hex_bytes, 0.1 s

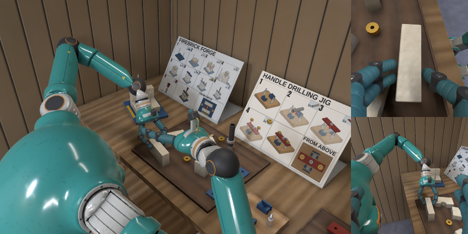R -15 533 738, -51 14 85, 86 1 51, 126, tips 0 -75 146, 12 74 147, -12 74 147. L -76 833 1022, 31 79 -53, -86 0 -51, 36, tips 0 27 146, 12 -26 147, -12 -27 147. Base. Camera 895, 0 57 82, 100 0 0

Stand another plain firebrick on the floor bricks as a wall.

8008008008008008000008008008008008008008008008007F4803827800800800C8A8007E480080081A80080081A800800800800
